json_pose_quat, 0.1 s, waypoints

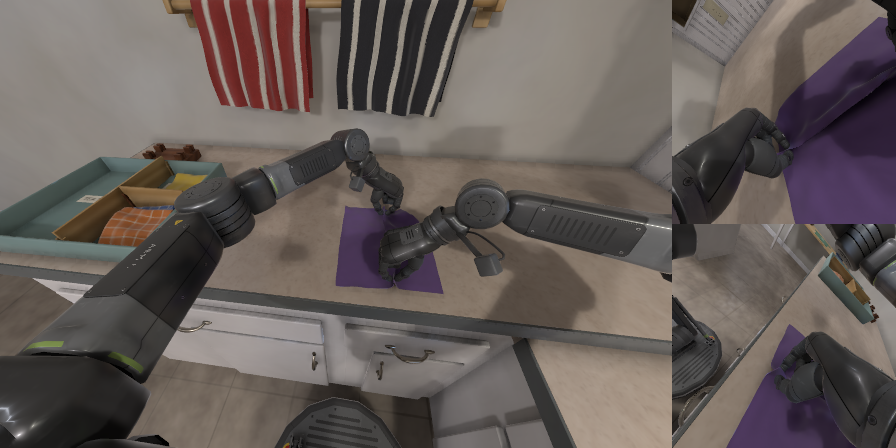R 373 -73 13, 1 0 -100, -10 100 0, 0, tips 15 38 122, 16 56 124, 7 44 66, -10 42 59, -22 41 54. L 588 -56 14, 11 0 -99, -8 100 -1, 0, tips 15 -39 123, 16 -57 124, 7 -43 67, -10 -41 60, -22 -40 54. Base. Head 8 42. Camera 90 10 430, 71 10 -69, 14 -99 -1
{"right": {"position": [0.373, -0.073, 0.013], "rotation": [0.005, -0.048, 0.999, -0.002], "gripper": 0.000, "thumb": [0.015, 0.038, 0.122], "index": [0.016, 0.056, 0.124], "middle": [0.007, 0.044, 0.066], "ring": [-0.010, 0.042, 0.059], "little": [-0.022, 0.041, 0.054]}, "left": {"position": [0.588, -0.056, 0.014], "rotation": [0.054, -0.038, 0.998, -0.002], "gripper": 0.000, "thumb": [0.015, -0.039, 0.123], "index": [0.016, -0.057, 0.124], "middle": [0.007, -0.043, 0.067], "ring": [-0.010, -0.041, 0.060], "little": [-0.022, -0.040, 0.054]}, "base": [0.000, 0.000, 0.000], "head": [0.139, 0.732]}

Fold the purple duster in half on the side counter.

{"right": {"position": [0.373, -0.073, 0.009], "rotation": [0.004, -0.048, 0.999, 0.000], "gripper": 0.010, "thumb": [0.015, 0.028, 0.124], "index": [0.015, 0.065, 0.126], "middle": [0.007, 0.044, 0.071], "ring": [-0.010, 0.040, 0.066], "little": [-0.021, 0.039, 0.059]}, "left": {"position": [0.588, -0.055, 0.008], "rotation": [0.052, -0.038, 0.998, 0.001], "gripper": 0.010, "thumb": [0.015, -0.028, 0.125], "index": [0.015, -0.064, 0.125], "middle": [0.006, -0.044, 0.071], "ring": [-0.010, -0.041, 0.066], "little": [-0.022, -0.039, 0.057]}, "base": [0.000, -0.001, 0.000], "head": [0.146, 0.730]}
